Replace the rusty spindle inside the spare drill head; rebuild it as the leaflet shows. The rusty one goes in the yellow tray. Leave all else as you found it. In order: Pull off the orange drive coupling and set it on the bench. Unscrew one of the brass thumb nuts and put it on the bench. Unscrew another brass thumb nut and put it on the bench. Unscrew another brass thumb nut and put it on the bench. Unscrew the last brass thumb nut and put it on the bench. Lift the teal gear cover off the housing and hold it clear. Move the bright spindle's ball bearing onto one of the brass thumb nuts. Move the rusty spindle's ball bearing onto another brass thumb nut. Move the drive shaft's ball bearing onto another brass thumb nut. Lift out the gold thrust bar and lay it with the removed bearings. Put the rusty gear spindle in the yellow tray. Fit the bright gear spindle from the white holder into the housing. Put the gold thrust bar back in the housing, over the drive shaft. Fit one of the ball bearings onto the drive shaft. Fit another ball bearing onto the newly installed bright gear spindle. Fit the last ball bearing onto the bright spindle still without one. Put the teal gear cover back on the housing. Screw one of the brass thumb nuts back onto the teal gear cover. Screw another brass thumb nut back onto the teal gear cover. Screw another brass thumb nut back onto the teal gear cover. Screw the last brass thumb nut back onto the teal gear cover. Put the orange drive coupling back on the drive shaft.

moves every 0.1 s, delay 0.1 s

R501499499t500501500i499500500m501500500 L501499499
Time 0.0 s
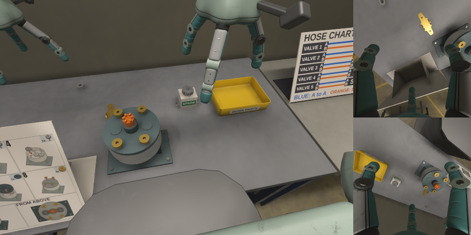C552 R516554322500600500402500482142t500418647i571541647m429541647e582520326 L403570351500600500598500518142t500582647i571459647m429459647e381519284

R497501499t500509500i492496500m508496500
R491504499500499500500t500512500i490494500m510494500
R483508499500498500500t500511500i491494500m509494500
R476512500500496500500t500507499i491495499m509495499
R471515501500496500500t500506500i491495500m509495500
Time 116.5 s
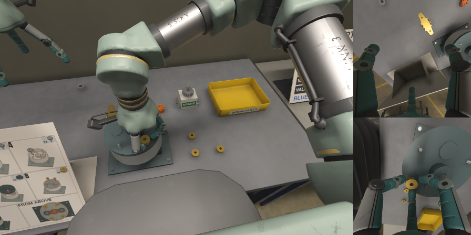C552 R476606314500600500531500595034t500475647i522512647m479512646e540526334 L403572351500600500598500518142t500582647i571459647m429459647e381520284

R501499499500576500500
R501499499500576500500
R502499499500575500500
R502499499500575501500
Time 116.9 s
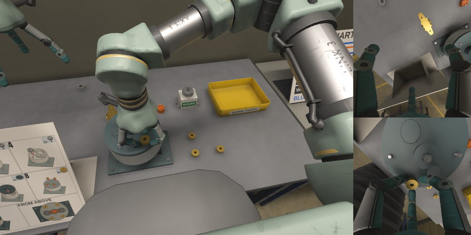C552 R476606314500600500592500540034t500475647i522513647m479512646e540529335 L403572351500600500598500518142t500582647i571459647m429459647e381520284

R501499499500575501500
R501499499500575500500
R501499498500575500500e501519505
R501499499500576500500
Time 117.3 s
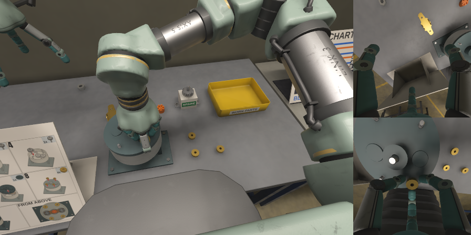C552 R476606314500600500591500460034t500475647i522513647m479512646e541534336 L403572351500600500598500518142t500582647i571459647m429459647e381520284

R501499498500576500500
R501499499500576500500
R501499499500575500500
R501499499500575500500
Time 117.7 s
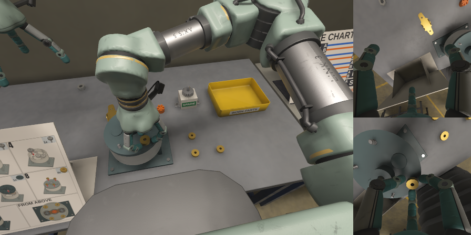C552 R476606313500600500531500405034t500475647i522513647m479512646e541540337 L403572351500600500598500518142t500582647i571459647m429459647e381520284

R502499499500575500500
R502499499500575500500
R502499499500576500500
R501499499500563500500
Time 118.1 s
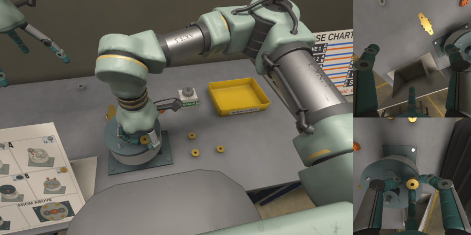C552 R476606313500600500451500413034t500475647i522513647m479512646e541546338 L403572351500600500598500518142t500582647i571459647m429459647e381520284

R501498499500541500500
hold
hold
R501499499
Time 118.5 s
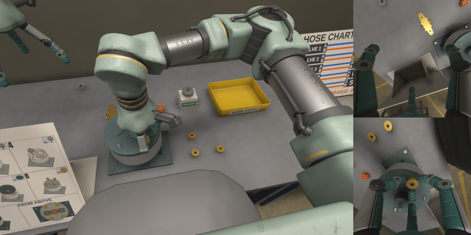C552 R476606313500600500424500436034t500475647i522513647m479512646e541549338 L403572351500600500598500518142t500582647i571459647m429459647e381520284

hold
Rt500505500i496498500m503499501
R501499499500499500500t500506500i495497500m503498501
R501499499500497500500t500506500i495497500m504498500
R501499499500493500500t500502499i498499499m502499499
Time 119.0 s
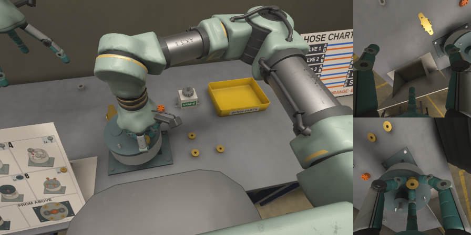C552 R476606314500600500424500435027t500479647i519511647m481511647e541549338 L403572351500600500598500518142t500582647i571459647m429459647e381520284

R501499499501486501500t500507497i492495496m508495496
R501499499501473501500t500512494i485491491m514492492
R501498499500460500500t500512494
R501498499500446500500
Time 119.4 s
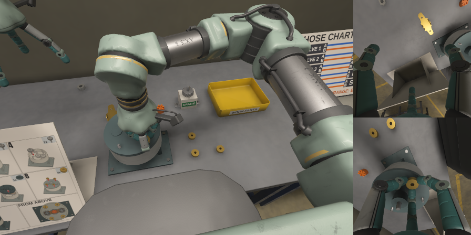C552 R476606313500600500437500422022t500481646i516510646m484509645e541547338 L403572351500600500598500518142t500582647i571459647m429459647e381520284

R501498499500436500500i488491493
R501498499500430500500
R501498499500428500500t500511495i487490492m514494493
R501498499500427500500t500513494i485489491m516493492
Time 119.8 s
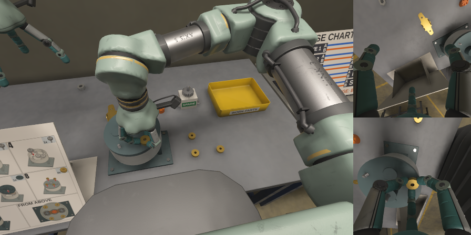C552 R476606313500600500501500400021t500482646i516510646m484508645e541541337 L403572351500600500598500518142t500582647i571459647m429459647e381520284

R501498499500427500500t500515493i483487489m518492490
R502498499500427500500t500516492i482487488m519492489
R502498499501427500500
R502498499501427500500i482486489
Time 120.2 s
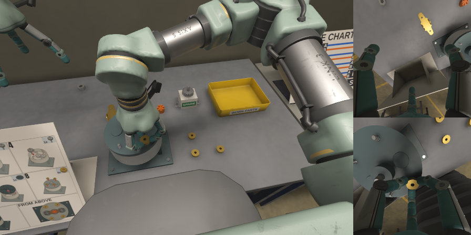C552 R476606313500600500573500431021t500482646i516510645m484508645e541535336 L403572351500600500598500518142t500582647i571459647m429459647e381520284

R502498499500427500500
R502498500500427500500
R502498500500427500500
R501498500500427500500
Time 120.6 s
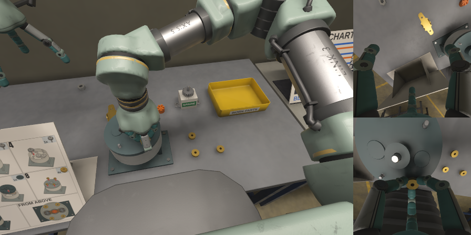C552 R476606313500600500600500505021t500482646i516510646m484508645e541531335 L403572351500600500598500518142t500582647i571459647m429459647e381520284

R501498500500427500500
R501498500500427500500i483486489m520493490
R501498500501427500500
R501498500501427500500
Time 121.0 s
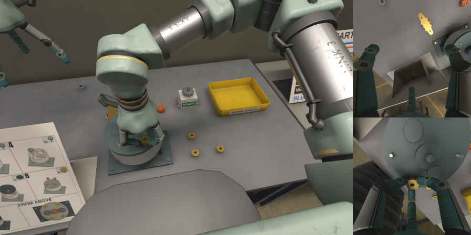C552 R476606313500600500565500576021t500482646i516510646m484508645e540527334 L403572351500600500598500518142t500582647i571459647m429459647e381520284

R501498500501427500500
R501498500500427500500
R501498500500426500500
R500498500500426500500
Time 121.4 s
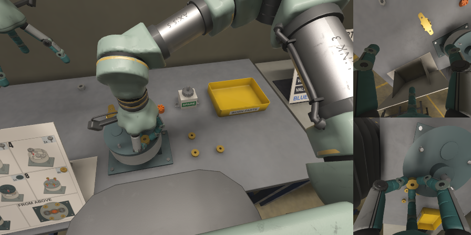C552 R476606313500600500491500600021t500482646i516509646m484508645e539524333 L403572351500600500598500518142t500582647i571459647m429459647e381520284

R500498500500426500500
R500498500500427500500
R500498500500431500500
R500499499501449500500
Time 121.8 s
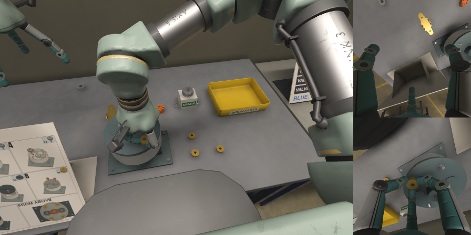C552 R476606313500600500421500562021t500482646i516509646m484508645e539521332 L403572351500600500598500518142t500582647i571459647m429459647e381520284

hold
hold
hold
R500498499500499500500
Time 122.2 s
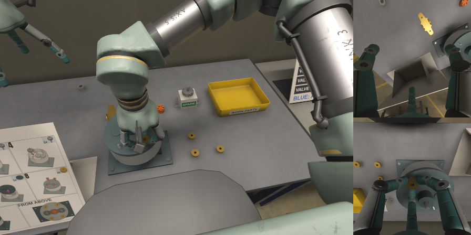C552 R476606314500600501405500531021t500482646i517509646m485508645e538521331 L403572351500600500598500518142t500582647i571459647m429459647e381520284

hold
hold
hold
R500499499500503501500t500508496i491492495m510497495
R500499499500508501500t500501500i499500500m501500500
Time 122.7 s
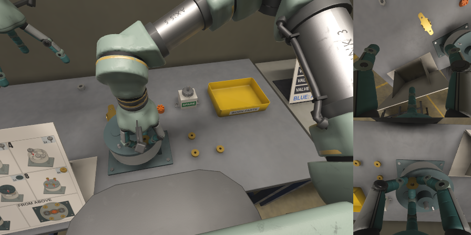C552 R476606314500600500405500530021t500481646i517509646m485508645e538521331 L403572351500600500598500518142t500582647i571459647m429459647e381520284

R501499499500518501500t500499500i501501500m499501500
R501499499500530500500t500498500i502502500m498501500
R501499499500546500500t500497500i503502500m497502500
R501499499500560500500
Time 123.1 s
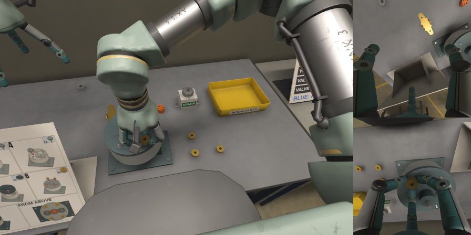C552 R476606314500600500413500550026t500478647i519510646m483510645e539521332 L403572351500600500598500518142t500582647i571459647m429459647e381520284

R501499499500569501500t500498500
R502499499500574501500i501501500m498501501
R502499499500575501500t500499500i501501500m498501501
R502499499500575500500t500499500m498501501
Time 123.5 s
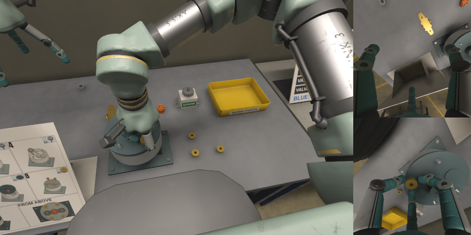C552 R476606314500600501470499595031t500476647i521512646m480511646e540524333 L403572351500600500598500518142t500582647i571459647m429459647e381520284

R501499499500575500500m499501500
R501499499500576500500m499501500
R501499499500576501500
R501499499500576501500i500501500
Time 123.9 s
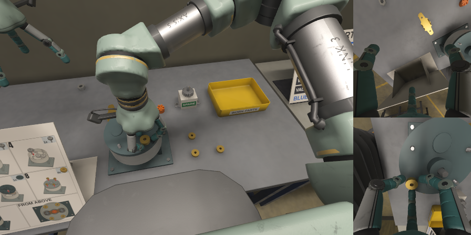C552 R476606314500600500551499586034t500475647i522512646m478512646e540527334 L403572351500600500598500518142t500582647i571459647m429459647e381520284

R501499499500575501500
R501499499500575500500
R501499499500575500500
R501499499500575500500
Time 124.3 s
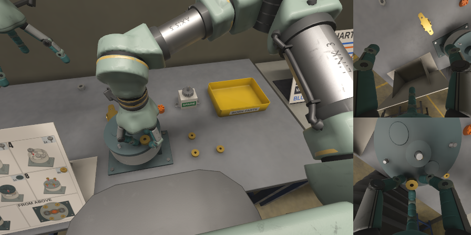C552 R476606314500600500598500521034t500475647i522513646m478512647e540530335 L403572351500600500598500518142t500582647i571459647m429459647e381520284

R502499499500576501500
R501499498500576501500
R501499499500576500500e502520505
R501499498500575500500
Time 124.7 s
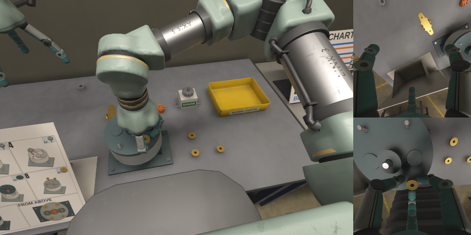C552 R476606314500600500581500441034t500475647i522513646m478512647e541535336 L403572351500600500598500518142t500582647i571459647m429459647e381520284

R501499499500575500500
R501499499500575500500
R501499499500575500500
R502499499500576500500
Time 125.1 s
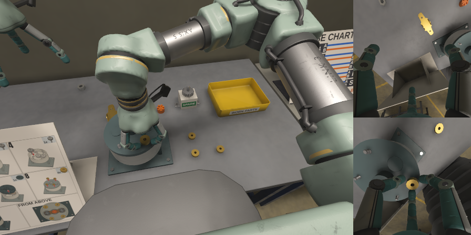C552 R476606313500600500511500401034t500475647i522513646m478512647e541541338 L403572351500600500598500518142t500582647i571459647m429459647e381520284

R502499499500576500500
R502499499500572500500
R501499499500552500500
hold
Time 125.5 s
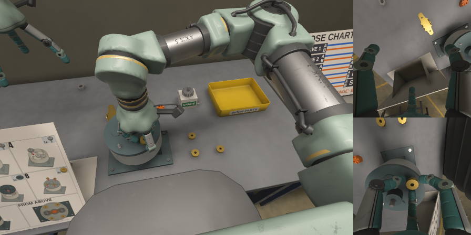C552 R476606313500600500435500424034t500475647i522513646m478512647e541547338 L403572351500600500598500518142t500582647i571459647m429459647e381520284

R501499499500512500500
hold
hold
hold
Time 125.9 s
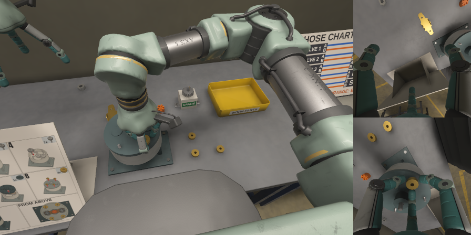C552 R476606313500600500423500436034t500475647i522513646m478512647e541548338 L403572351500600500598500518142t500582647i571459647m429459647e381520284

hold
R501498499500498500500t500505500i496497500m504498500
R501498499501497500500
R501498499501492500500t500505500m504498500
R501499499500486501500t500502500
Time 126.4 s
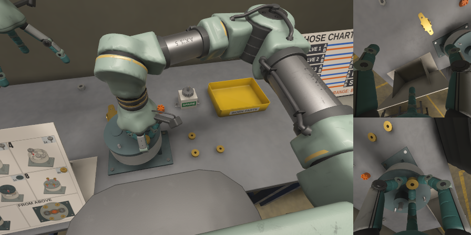C552 R476606313500600500425501434026t500480647i518511647m482511647e541548338 L403572351500600500598500518142t500582647i571459647m429459647e381520284

R501499499500473500500t500505498i493496497m506496497
R501499499500460500500t500511495i486492493m514492493
R501499499500446500500t500517491i479487487m521488487
R501498499500436500500i481487488m520489488
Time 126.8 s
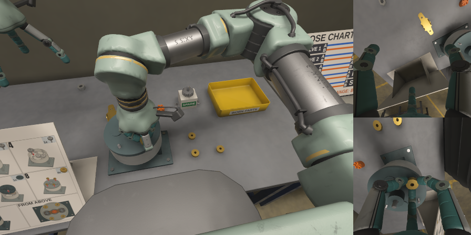C552 R476606313500600500455500411021t500482646i516510646m484509646e541545338 L403572351500600500598500518142t500582647i571459647m429459647e381520284

R501498500500430500500
R501498500500428500500m518489489
R501498500500427500500
R501498500500427500500
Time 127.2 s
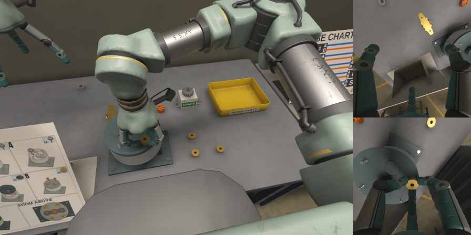C552 R476606313500600500531500405021t500482646i515511646m484509645e541539337 L403572351500600500598500518142t500582647i571459647m429459647e381520284

R501498500500427500500i483486489
R501498500500427500500
R501498500500427500500
R501498500500427501500
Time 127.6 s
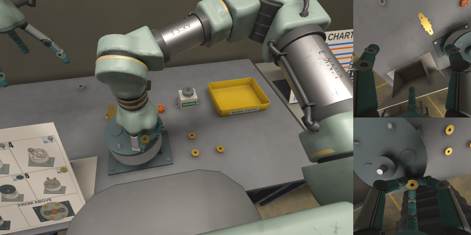C552 R476606314501600500590500456021t500482646i515511646m484509645e541533336 L403572351500600500598500518142t500582647i571459647m429459647e381520284

R501498500500427501500
R501498500500427501500
R501498499501427500500
R501499499501427500500i484485489m519490489
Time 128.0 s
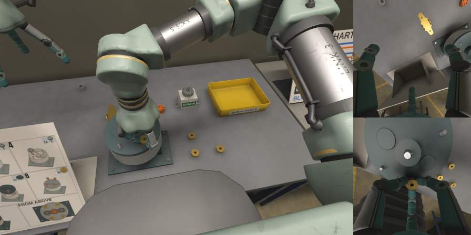C552 R476606314500600500594500535021t500482646i515510645m484509645e540529335 L403572351500600500598500518142t500582647i571459647m429459647e381520284

R501498499501426500500
R501499499500426500500
R501498500500427500500
R501499499500427500500
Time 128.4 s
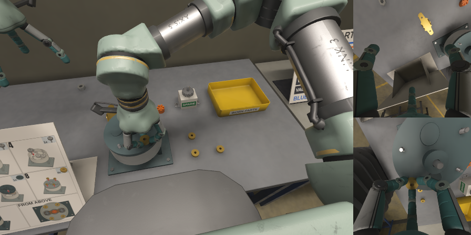C552 R476606313500600500539500592021t500482646i516510646m484509645e540526334 L403572351500600500598500518142t500582647i571459647m429459647e381520284

R501499499500427500500
R501499499500427500500
R501499499500427500500
R501499499500427500500
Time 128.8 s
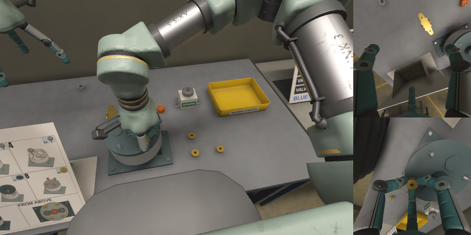C552 R476606314500600500461500592021t500481646i516509646m485509645e539523333 L403572351500600500598500518142t500582647i571459647m429459647e381520284

R501499499501426500500
R501499499501430500500
R501499499501449500500
R501499499500471500500i483485489m517489490
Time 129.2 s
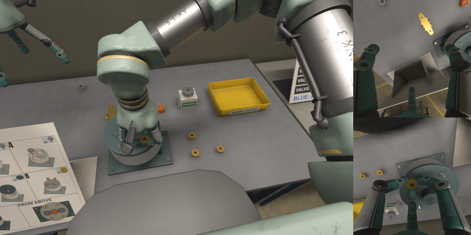C552 R476606314499600500408499540021t500481646i516509646m485509645e539521332 L403572351500600500598500518142t500582647i571459647m429459647e381520284

hold
hold
hold
hold
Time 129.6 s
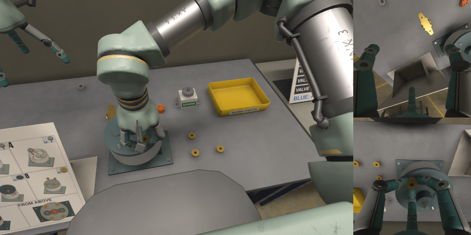C552 R476606314500600500405500531021t500481646i516509646m485509645e539521332 L403572351500600500598500518142t500582647i571459647m429459647e381520284

R501499499500503500500t500508497i491492495m509494496
R501499499500507500500t500499500i499500500m501500500
R501499499500517500500t500499500i501501500m499501500
R502499499500529500500t500498500i502501500m498501500
R502499499500546500500t500497500i503502500m497501500
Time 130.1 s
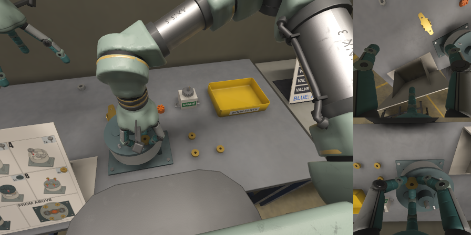C552 R476606314500600500409500541025t500479646i518510646m483511646e539521332 L403572351500600500598500518142t500582647i571459647m429459647e381520284

R502499499500560500500
R501499499500569500500
R501499499500573500500t500499500i501501500m498501500
R501499499500575500500t500499500i501501500m498501500
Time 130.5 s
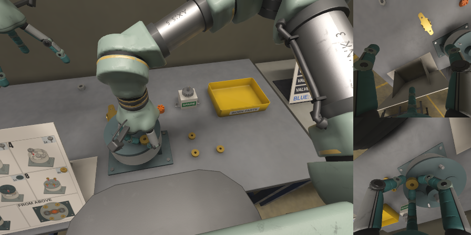C552 R476606314500600500451500587030t500476646i520511646m481511646e539523333 L403572351500600500598500518142t500582647i571459647m429459647e381520284

R501499499500575501500t500499500i501501500
R501499499500576501500i501501500
R501498499501575501500t500499500m499501500
R501499499500576500500
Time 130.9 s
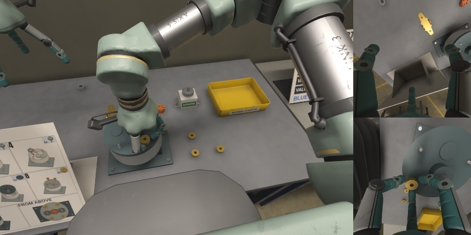C552 R476606314500600500531500595033t500475646i521512646m479512646e540526334 L403572351500600500598500518142t500582647i571459647m429459647e381520284

R502499499500575500500
R501499499500576500500
R501499499500575500500
R501499499500575500500
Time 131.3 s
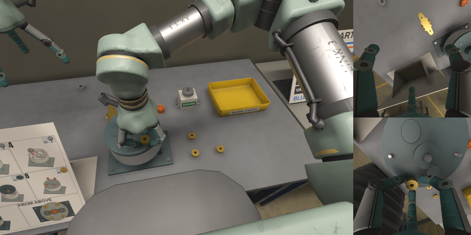C552 R476606314500600500591500540034t500475646i521513646m478513646e540529335 L403572351500600500598500518142t500582647i571459647m429459647e381520284

R501499499500575501500
R502499499500576501500
R501499499500576501500
R501499499500576500500e502520505
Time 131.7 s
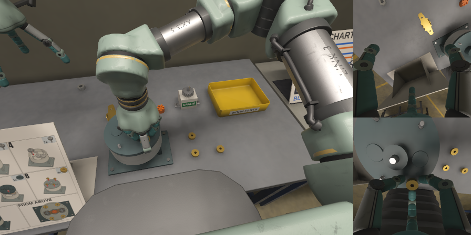C552 R476606314500600500591500460034t500475646i521513646m478513646e541533336 L403572351500600500598500518142t500582647i571459647m429459647e381520284

R501499499500575500500
R501499499500575500500
R501499499500575500500
R501499499500575500500
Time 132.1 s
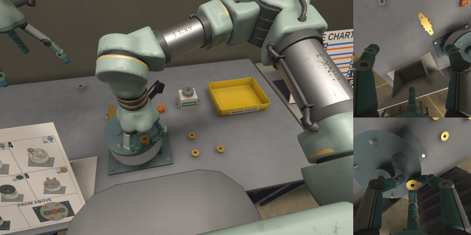C552 R476606314500600500532500405034t500475646i521513646m478513646e541539337 L403572351500600500598500518142t500582647i571459647m429459647e381520284

R501499499500575500500
R501498499500575500500
R502499499500572501500
R501500499500553501500
